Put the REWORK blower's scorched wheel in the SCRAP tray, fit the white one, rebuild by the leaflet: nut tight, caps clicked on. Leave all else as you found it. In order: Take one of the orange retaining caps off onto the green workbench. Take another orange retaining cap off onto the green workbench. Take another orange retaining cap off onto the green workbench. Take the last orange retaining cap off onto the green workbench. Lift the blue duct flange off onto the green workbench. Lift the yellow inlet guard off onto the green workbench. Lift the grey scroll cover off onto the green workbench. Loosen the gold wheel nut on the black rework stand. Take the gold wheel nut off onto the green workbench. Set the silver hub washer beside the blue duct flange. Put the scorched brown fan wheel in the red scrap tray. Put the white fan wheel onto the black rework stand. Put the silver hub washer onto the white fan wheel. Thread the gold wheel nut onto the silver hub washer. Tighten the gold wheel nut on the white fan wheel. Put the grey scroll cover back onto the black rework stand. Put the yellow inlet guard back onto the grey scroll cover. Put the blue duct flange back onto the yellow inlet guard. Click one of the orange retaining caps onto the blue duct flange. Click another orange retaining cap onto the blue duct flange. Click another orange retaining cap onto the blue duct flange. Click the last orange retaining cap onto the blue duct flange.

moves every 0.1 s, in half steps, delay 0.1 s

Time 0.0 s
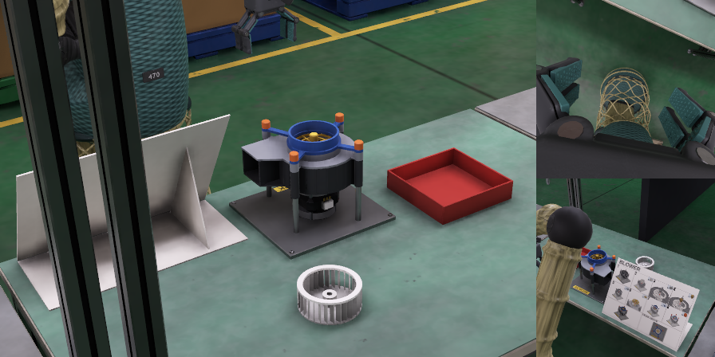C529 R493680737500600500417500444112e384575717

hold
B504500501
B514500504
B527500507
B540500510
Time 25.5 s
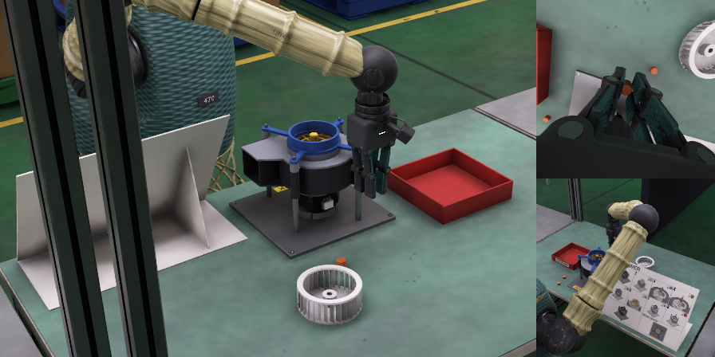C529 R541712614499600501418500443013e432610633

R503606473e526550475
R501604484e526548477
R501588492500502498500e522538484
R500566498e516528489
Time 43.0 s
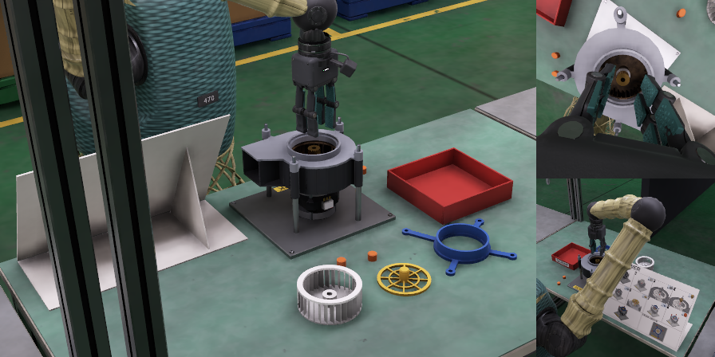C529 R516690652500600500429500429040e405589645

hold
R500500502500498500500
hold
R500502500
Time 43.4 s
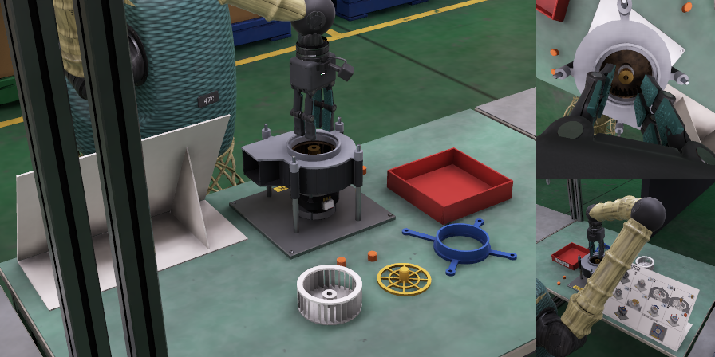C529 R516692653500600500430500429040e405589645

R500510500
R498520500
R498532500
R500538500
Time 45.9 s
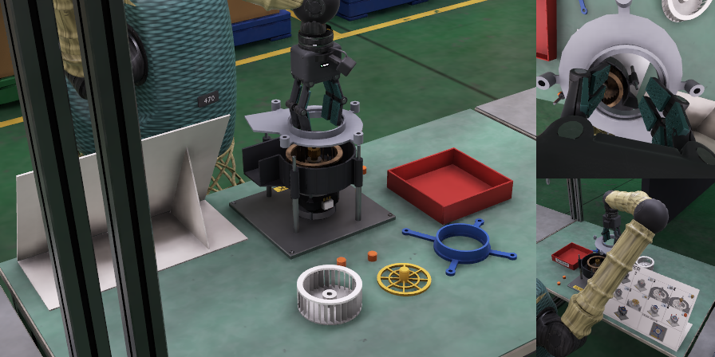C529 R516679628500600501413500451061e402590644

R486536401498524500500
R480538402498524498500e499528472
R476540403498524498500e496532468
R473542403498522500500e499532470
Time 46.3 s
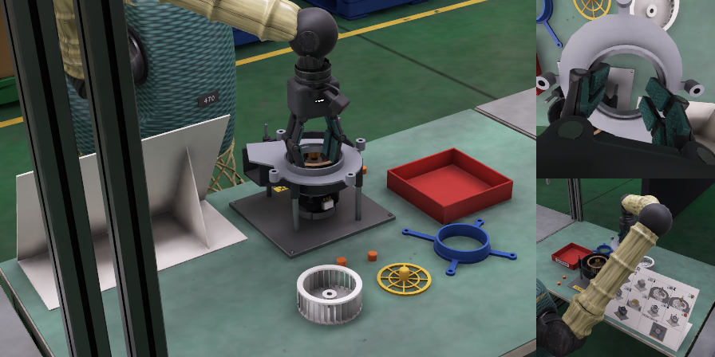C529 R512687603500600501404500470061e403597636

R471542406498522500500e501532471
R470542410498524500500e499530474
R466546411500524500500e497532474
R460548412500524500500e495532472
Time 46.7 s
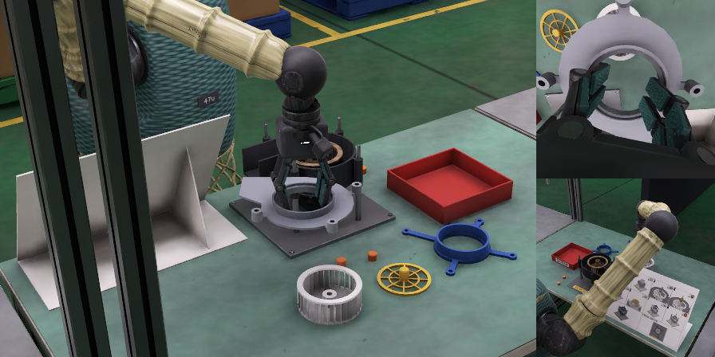C529 R506697583500600501401500488061e403604630

R459552416498522500500e493534473
R457554420498522500500e493534475
R456558423498524500500e495536474
R454560427498524500500e493536475
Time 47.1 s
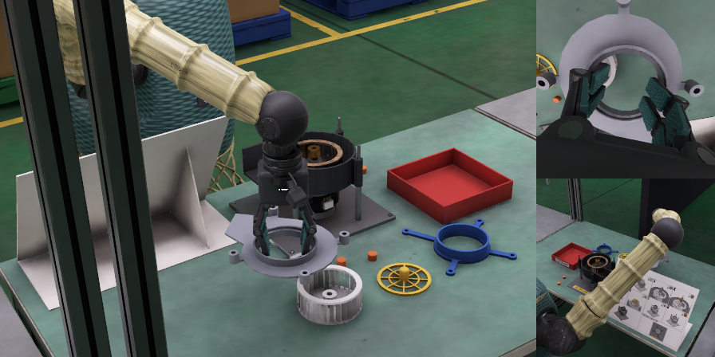C529 R497708564500600501400500505061e401612624

R455568433498524500500e495538474
R459576440498522500500e499542474
R463580450498522500500e502542475
R474574466498522500500
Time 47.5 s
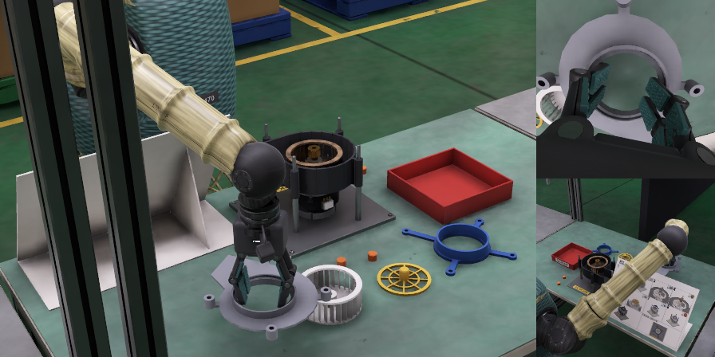C529 R487724550500600501403499523061e401622618

R487562484498522498500
R495544497498520498500
R500530502500514500500
R500520502500508500500
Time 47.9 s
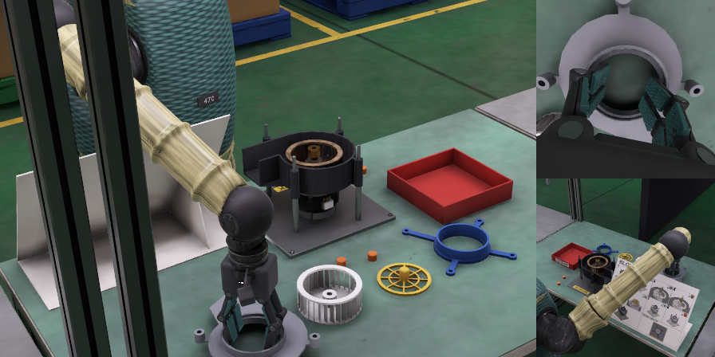C529 R484737546500600500407500538061e404625616

R500516500
hold
R500500502
hold
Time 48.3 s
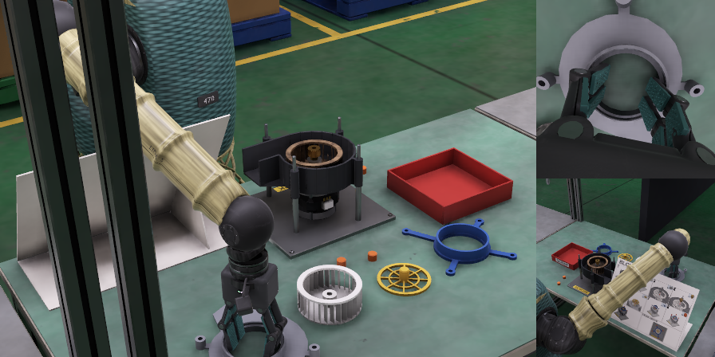C529 R484740546500600500408500540061e404626616

R500498502500500500490
R500498502500500500490
R500498502500500500490
R500500502500500500485
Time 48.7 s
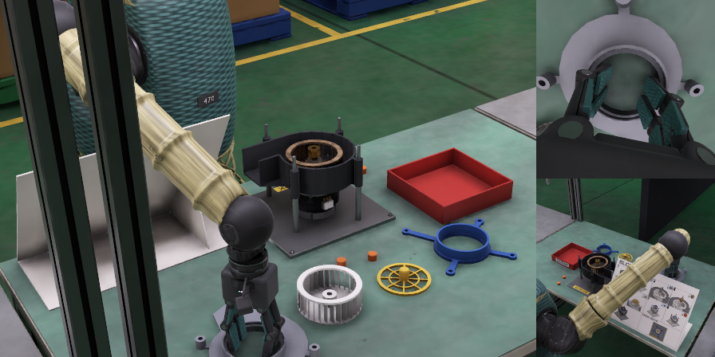C529 R484739546500600500408500540054e404626616

hold
hold
hold
hold
R500484500
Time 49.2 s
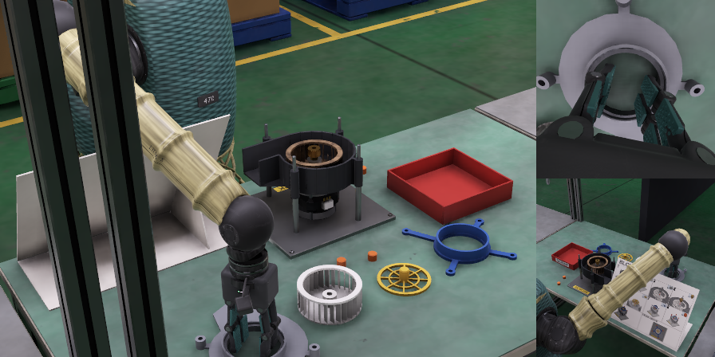C529 R484740546500600500408500540040e404626616

R500466502e493488505
R503436508500506500500e488472514
R507416519500516500494e490454524
R514410542500522502500e494440536
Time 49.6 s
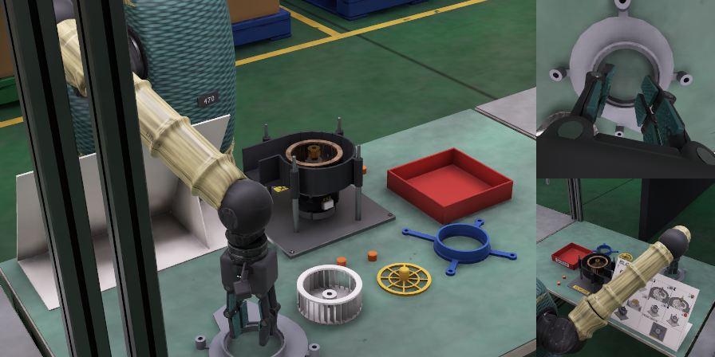C529 R484730547501600500410500543040e403623617

R519416564500526502500e496432545
R525426581500528500500e499430549
R526434589500528500500e501432553
R527444595500528502500e506434554
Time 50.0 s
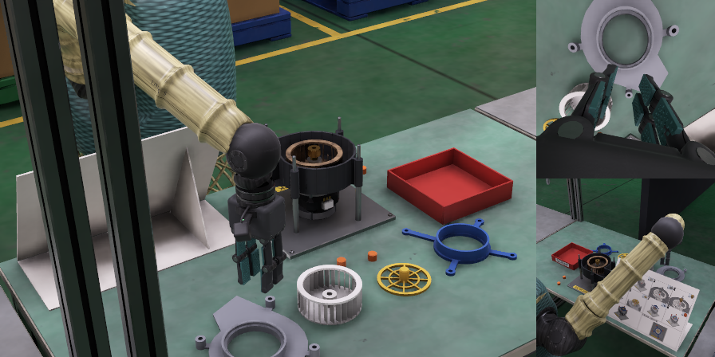C529 R489711564501600500422501562034e401605629

R530452598500526502500
R530456600502526500500
R530460602502528500500e513444559
R530462602502528500500e517448560
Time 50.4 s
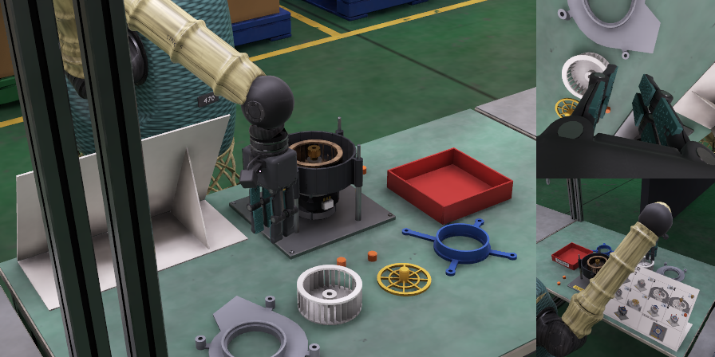C529 R496701585500600499436501577034e404591642

R530466602502528500500e519450562
R533468604500528500500e522450565
R531470606500528500500e524454567
R531472606502528500500e524456569
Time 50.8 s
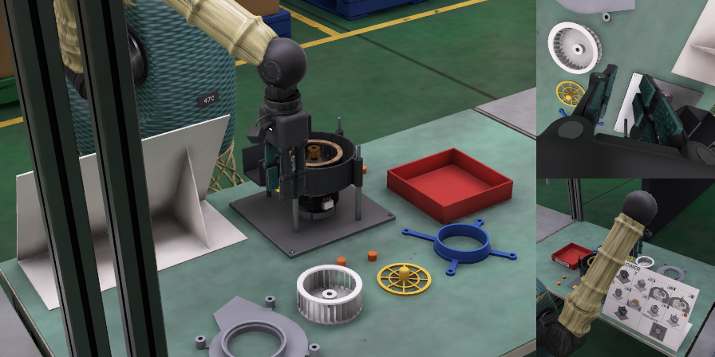C529 R502695608500600499453501588034e409580657

R533472604502526500500e527460570
R533476606502526500500e527462572
R534480608502528500500e528466574
R532486608502528500500e532468576
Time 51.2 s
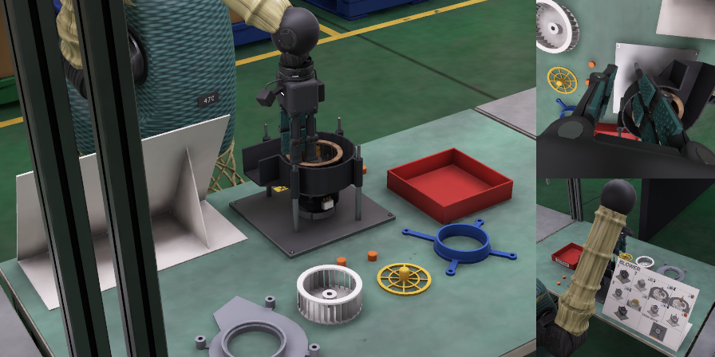C529 R508690628500600500470501595034e413573669

R531494604502526500500e533472573
R529510592500526500500e538482564
R524526575500528500500
R514530546502526500500
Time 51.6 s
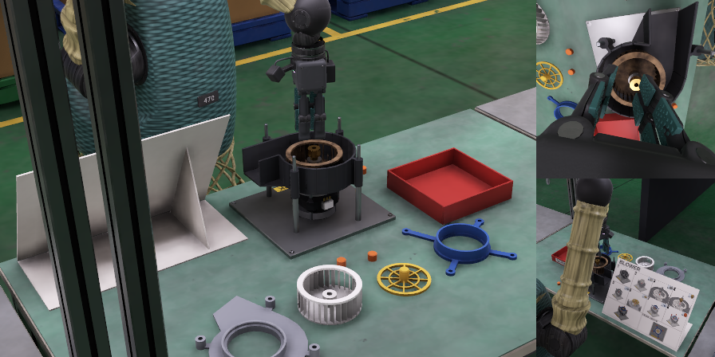C529 R515691651500600499493501600034e423567689

R505524517502522500500
R502512502
R500504500
hold
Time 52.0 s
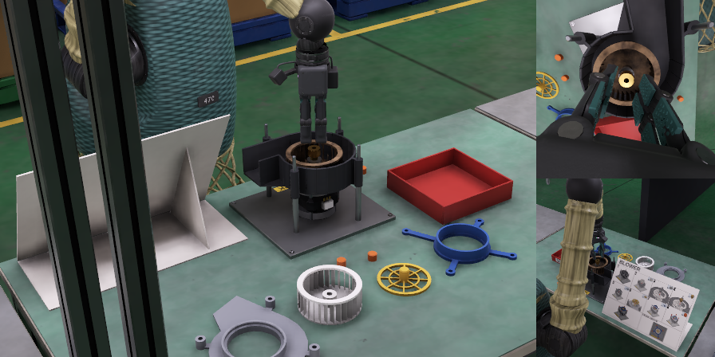C529 R516694653500600500503500600034e426567692

hold
R502510502500502500500
R502522502
R502536502
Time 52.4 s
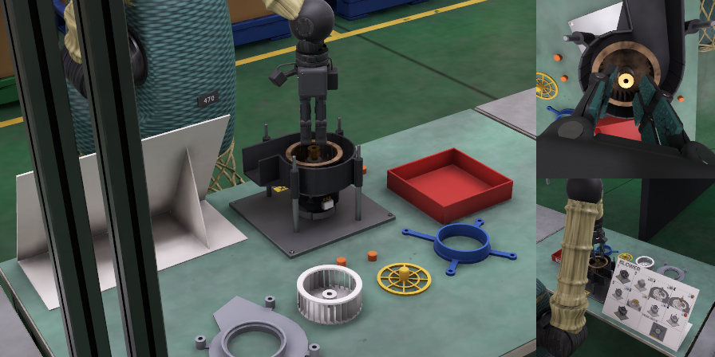C529 R516697653500600500504500600034e428567691

R500542502e517510483
R498534500e511508484
R500520500e509506492
R500508502e504502497
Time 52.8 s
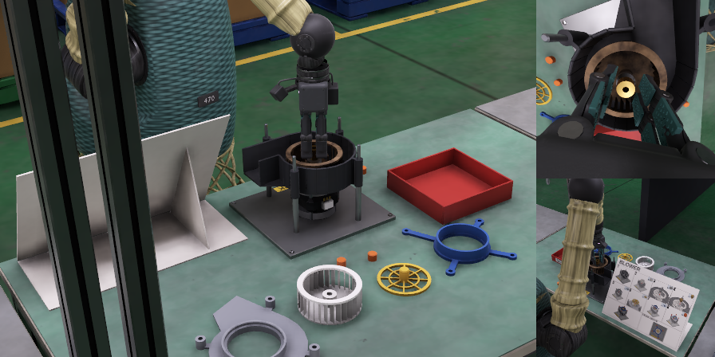C529 R516704653500600500504500600034e431569689

hold
hold
R500500500500500500477
hold
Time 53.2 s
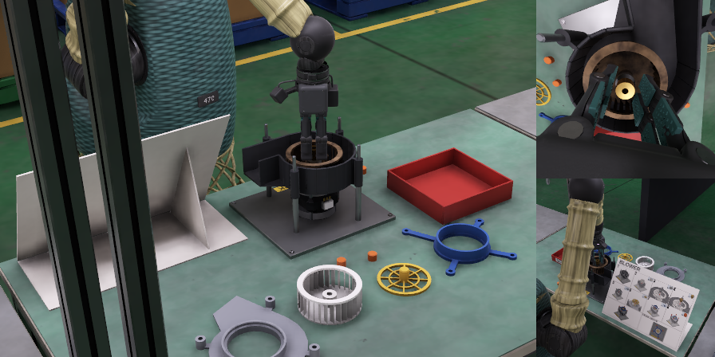C529 R516704653500600500504500600032e431569689

hold
hold
hold
hold
R500500502500456500500
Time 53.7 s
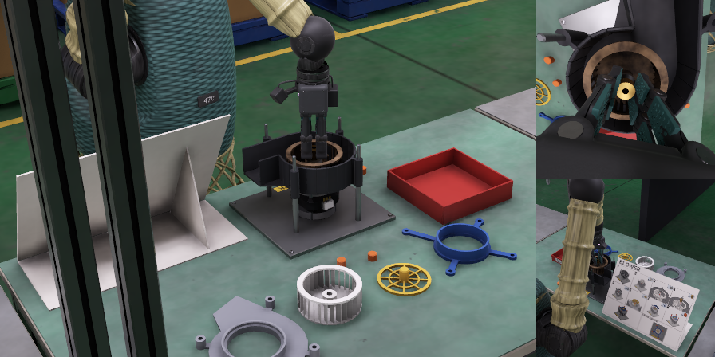C529 R516704653500600500503500600022e431569689

R500500502502412500500e458518426
R500500502502394500500e449526406
R500500502502392500500
R500500502502392502500e452540403
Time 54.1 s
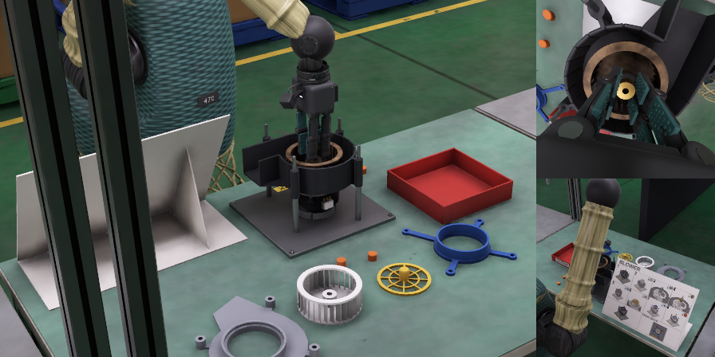C529 R516704653500600499437501578021e423574673

R500500502502392502500
R500500502504394501500e459550408
R501500504504394501500
R501500504504394501500e468556414
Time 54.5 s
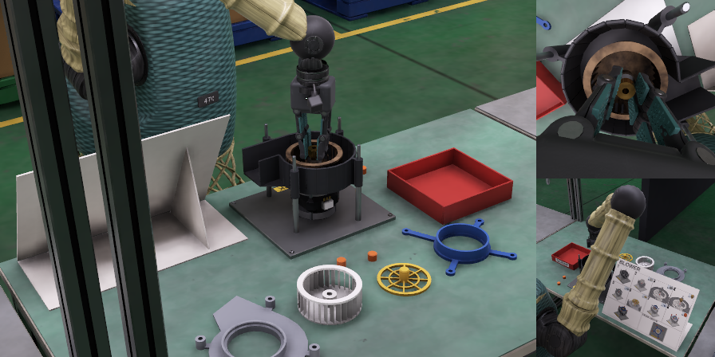C529 R516704653500600499402500519021e416580659

R501500504504394501500
R501500504504394501500e476562425
R501500504502394502500e479564431
R501500504502392502500
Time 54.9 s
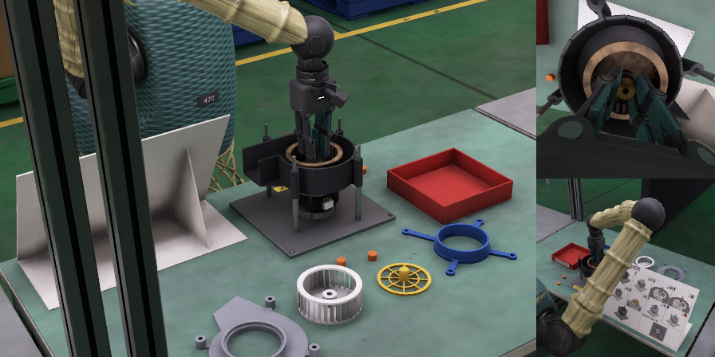C529 R516704653501600499424500435021e408595639

R501500504502394502500e488558445
R501500506502394502500
R501500506502394502500e494556452
R501500506502394502500
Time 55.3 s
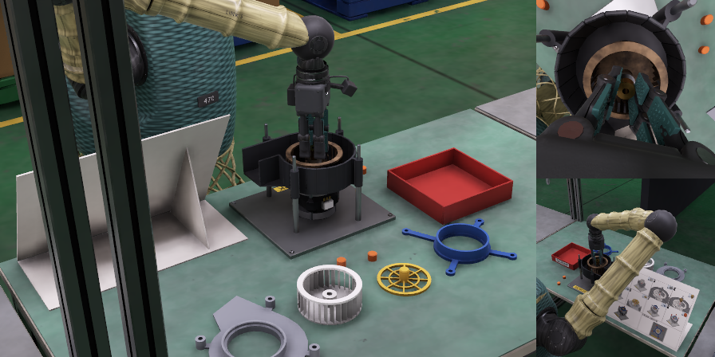C529 R516704653500600499484499401021e406603631

R503500506502394502500e497552462
R503500506500394502500
R503500506502394502500e498550466
R503500506502394500500
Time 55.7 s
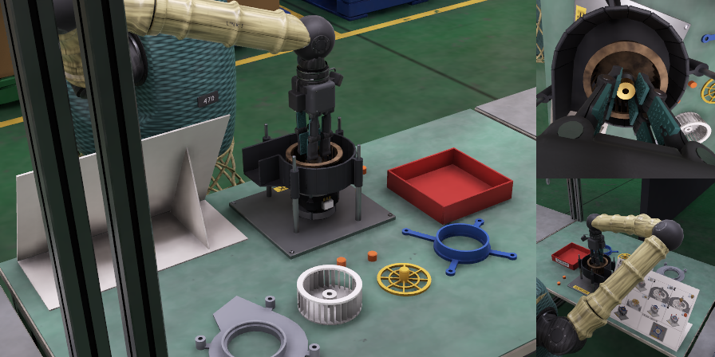C529 R516704653500600499567499426021e405616621

R501500506502394500500e497548472
R503500506502392500500
R503500506502392502500e500544476
R503500506502394502500
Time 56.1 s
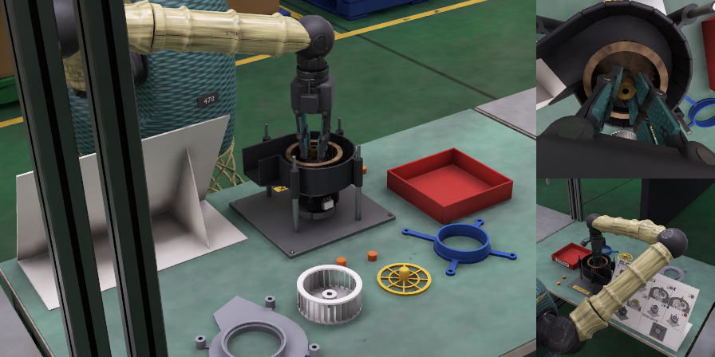C529 R515704653500600499599500487021e404623617

R503500506502394502500e502542479
R503500508502394502500
R503500508502394502500e505540481
R503500508502394502500e507540482
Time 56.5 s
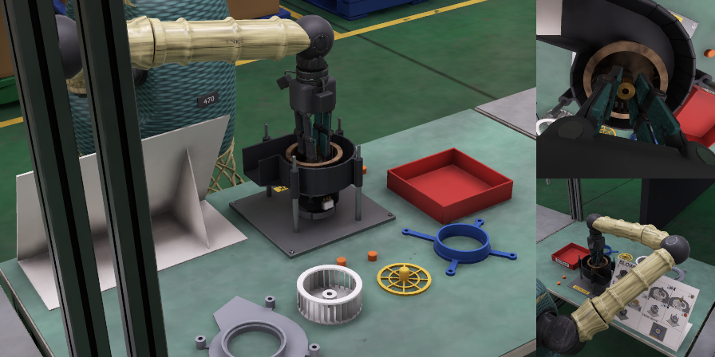C529 R515704653501600499573500569021e404634612

R503500508502394502500e507538484
R503500508502394502500e508534486
R503500508502400502500e508532488
R503500508502438502500e507518495
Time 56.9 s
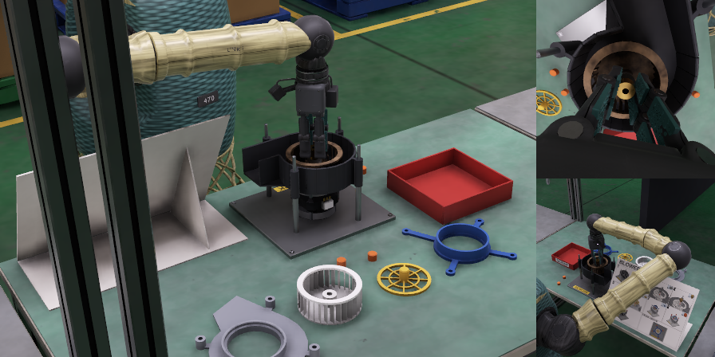C529 R515704653501600499503501600021e404641609

R503500508502478502500
hold
hold
R503502508502500500512
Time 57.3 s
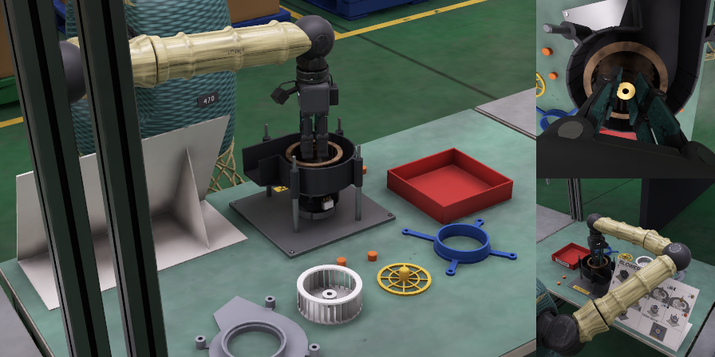C529 R515704652500600499494501600021e404642609

hold
hold
hold
R500498500500506500500
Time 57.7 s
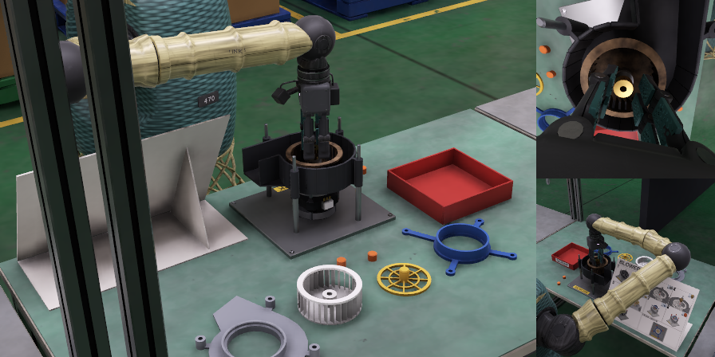C529 R516704653500600500494500600034e405642609

R500498502500544500500
R500500502500584500500e500474510
R500500500500602500500
R500498500500606500500e500468514
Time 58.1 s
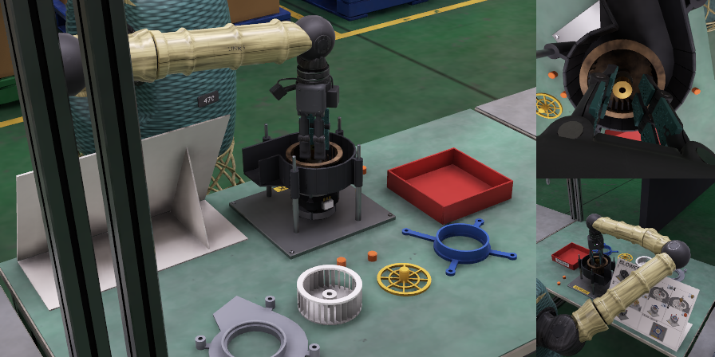C529 R516704653501600500544500590034e404637611

R500498500500606502500
R500500500500604500500e499468514
R500500500498604500500e499468514
R498500500498606500500
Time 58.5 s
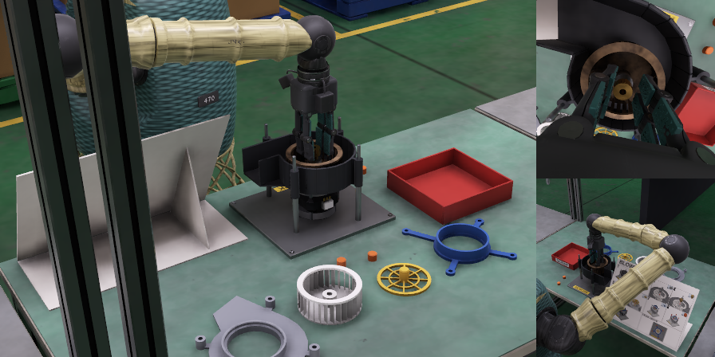C529 R516704653500600500595500532034e404630614

R500498500500606500500e500462520
R500498502500606500500e501466518
R500500500500606500500
R500498500498604500500e502458524
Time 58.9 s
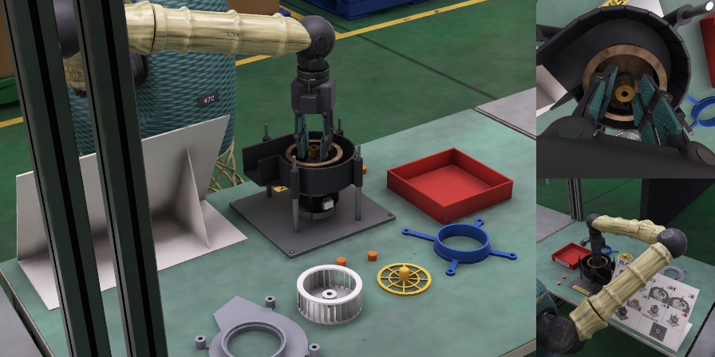C529 R516704653500600500589500454034e404621619

R500498502498604500500
R500498500500606500500e505458528
R500498500500606500500
R500500500500606500500e506456533
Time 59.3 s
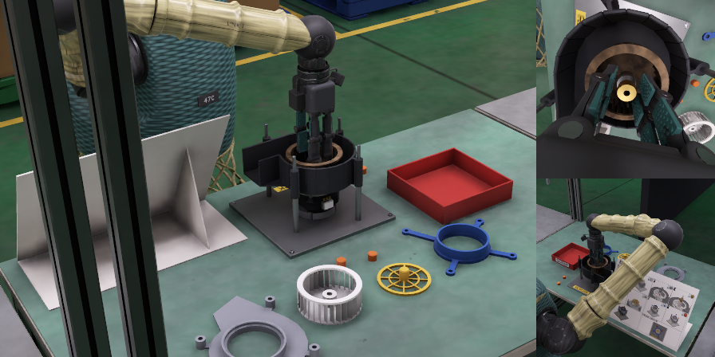C529 R516704653500600500529500404034e405611625

R500500500500606500500
R500498500498604500500e509454539
R500496500498604500500
R500498500500606500500e512450547
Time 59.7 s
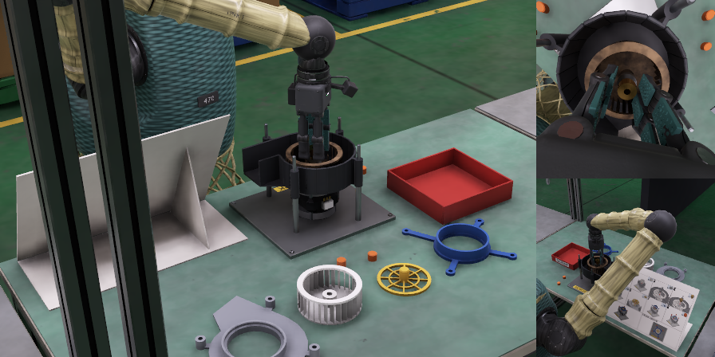C529 R516704653500600500452500412034e407601634

R500498500500606500500e515450548
R500500500498604500500
R500500500498604500500e521446561
R500498502498606500500
